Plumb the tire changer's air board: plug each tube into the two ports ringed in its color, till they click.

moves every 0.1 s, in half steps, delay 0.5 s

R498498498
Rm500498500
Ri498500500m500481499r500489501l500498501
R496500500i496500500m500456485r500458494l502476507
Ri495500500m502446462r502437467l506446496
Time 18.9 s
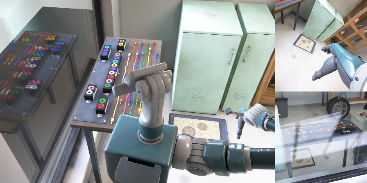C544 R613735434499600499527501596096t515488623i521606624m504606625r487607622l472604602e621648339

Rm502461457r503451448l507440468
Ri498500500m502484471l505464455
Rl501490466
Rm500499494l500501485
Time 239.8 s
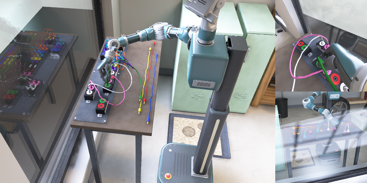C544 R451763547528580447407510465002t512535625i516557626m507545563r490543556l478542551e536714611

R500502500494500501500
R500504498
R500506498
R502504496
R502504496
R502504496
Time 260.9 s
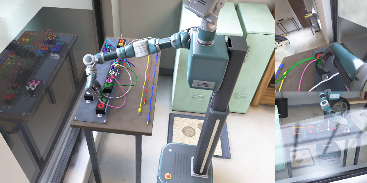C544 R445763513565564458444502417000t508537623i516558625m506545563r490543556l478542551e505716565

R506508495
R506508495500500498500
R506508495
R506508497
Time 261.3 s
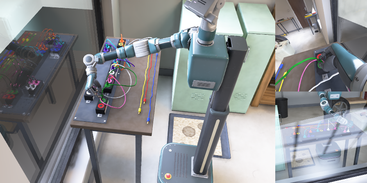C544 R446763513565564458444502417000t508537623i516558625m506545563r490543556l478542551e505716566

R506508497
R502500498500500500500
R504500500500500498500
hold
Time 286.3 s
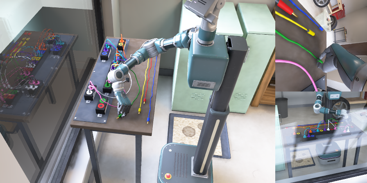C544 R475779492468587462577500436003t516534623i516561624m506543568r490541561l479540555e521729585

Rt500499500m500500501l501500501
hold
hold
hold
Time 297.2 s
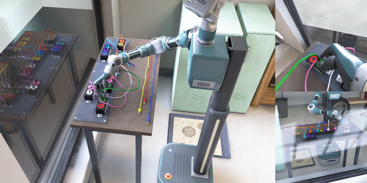C544 R447765514515573434402504481000t515536624i516559625m507545562r490543556l478542551e533732595

R506528497
R506534497
R508540497
R508538497
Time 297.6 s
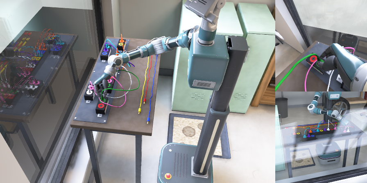C544 R447766514515573434402503481000t515537624i516559625m507545562r490543556l478542551e533732595

R508530495
hold
hold
hold
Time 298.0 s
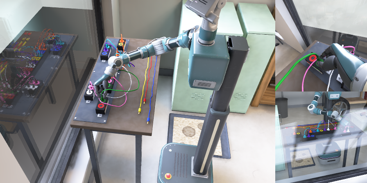C544 R447768514514573433402502482000t517537624i517558625m507545562r490543556l478542551e533733595

hold
hold
hold
hold
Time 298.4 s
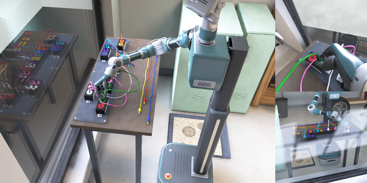C544 R447769514514573433402502482000t518537624i517558625m507545562r490543556l478542551e534734595

hold
R506516497t503539479
R504502498t501528486i504472486m500500502r500499502l500499501
R504500498t499508496i501491496m499499507r500498506l501498505
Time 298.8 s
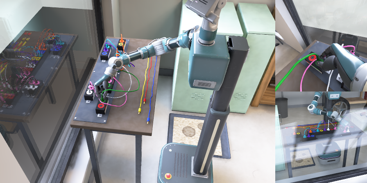C544 R447769514514573433402502482000t518537624i517558625m507545562r490543556l478542551e533734595

R504500498t498495500i498504500m500497508r500496507l501497506
R504498498t498494500i498506500m500499509r500499507l501499506
R504494498t498494501i498505501m500501507r500500504
R502484502t499497500i499504500m499501504r500500502l500500502
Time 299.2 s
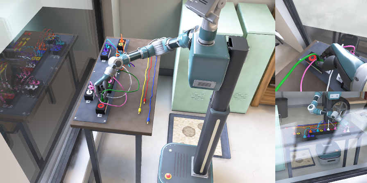C544 R447768514515573433402503481000t517537624i517558625m507545562r490543556l478542551e533734595

R501474506i499502500r500500501l500500501
R498462516t500501500r500500501l500500501
R494450523502498500500i500499500m500500499
R494434517508488501500
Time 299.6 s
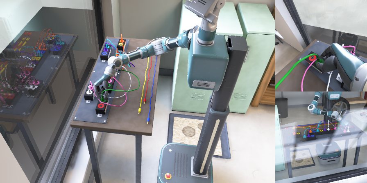C544 R447768514516573434402504481006t515531624i515563625m507543572r490540564l479539558e533733595

R498426502515474505500
R499418492523456510500
R501416488531440513500
R509418485534434519500
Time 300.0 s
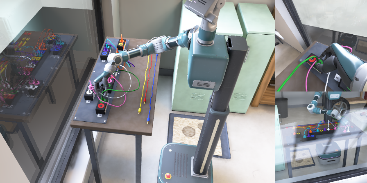C544 R446763516516573434402504481009t515530624i515565625m506543575r490540566l479539559e533732596

R524430482530432523500
R544450480529432525500e469454487
R558468478525432528500e481468494
R564486476521432532500e492484499
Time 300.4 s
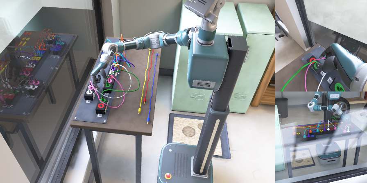C544 R446748518525582448408503461008t515530624i515564625m506543574r490540566l479539559e527723597

R566496476517432534500e500496502
R566498478512432537500e505500508
R568500479507432535500
R569500481503432536500
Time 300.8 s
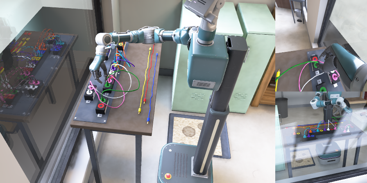C544 R452736516528594480436503423008t515530624i515564625m506543574r490540566l479539560e516712593

R567500481500432538500
R567500483494432537500
R567502483489432535500
R565502486485432534500
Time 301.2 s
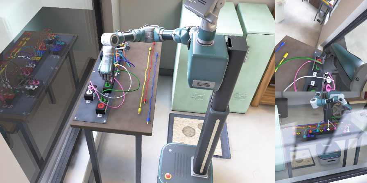C544 R464735513507600499478501402008t515530624i515564625m506543574r490540566l479539560e516710593

R565502486481432534500
R565502488477432530500
R567506487474432527500
R565514488470432523500
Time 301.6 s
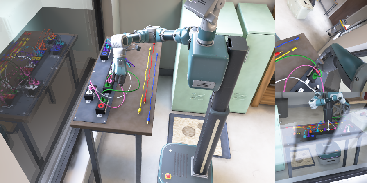C544 R476735510481598495526500403008t515530624i515564625m506543574r490540566l479539560e519712596

R561526488468432521500
R545550492466432517500
R527572493467434513500
R512586497475450506500e518540478
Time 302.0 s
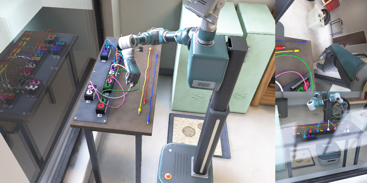C544 R489735506468589469568498426008t515530624i515564625m506543574r490540566l479539560e525718600

R504588498484468504500
R502576500492484503500
R504558500
R502530500
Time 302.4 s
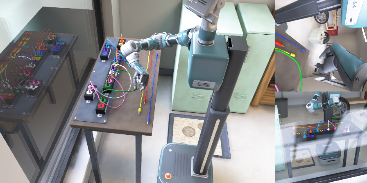C544 R500741504479574436594497466008t515530624i515564625m506543574r490540566l479539560e532727600

R502510498
hold
hold
R500522500
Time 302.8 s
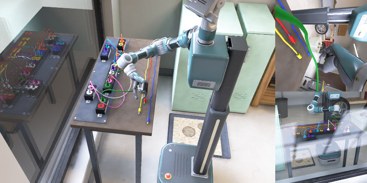C544 R501757503492566425599497486008t515530624i515564625m506543574r490540566l479539560e536735596

R500546502
R500566502500498500500
R500570500
R500564500
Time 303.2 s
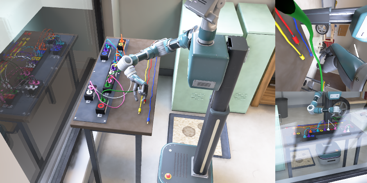C544 R502760503492566425599497486008t515530624i515564625m506543574r490540566l479539560e537736595

R500550500
R502536500
R502526498
R502520498
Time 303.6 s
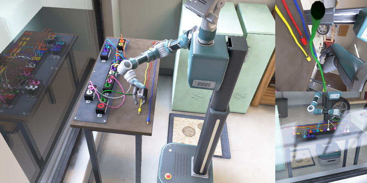C544 R501769504492566425599497487008t515530624i515564625m506543574r490540566l479539560e539738594

R502518498e496500500
R502512498
Rt502500500
hold
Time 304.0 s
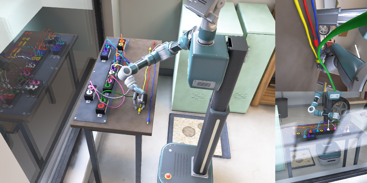C544 R501779504492566425599497487008t515530624i515564625m506543574r490540566l479539560e541741592

Rt503499500
hold
hold
Rt502504500i500496500
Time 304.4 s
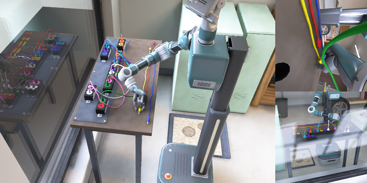C544 R501781504492565424599497487008t513531624i515563625m506543574r490540566l479539560e540742592

R502508498
hold
Rt502504500i501494500
Rt502504500
Rt501504500i501493499
Rt501501500i501495499
Rt502511496i502485495m500500499r500500499l500500499
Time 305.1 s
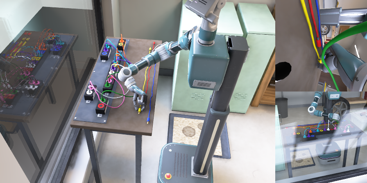C544 R501781504492565424599497487005t514533624i515563626m506543574r490540566l479539560e540742592

Rt503521492i504475490m500500497r500500497l501500497
Rt504527488i506468485
Rm500500497r500500497l501501497
Rm500500497r500500497
